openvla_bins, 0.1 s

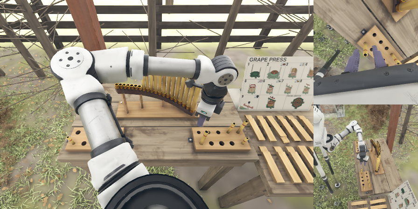R 174 58 559, 0 66 75, 52 -65 56, 33. Base. Head 0 49. Camera 630, 0 -66 -75

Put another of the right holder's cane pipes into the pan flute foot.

133 134 128 129 130 130 77 128 128 128 128 128
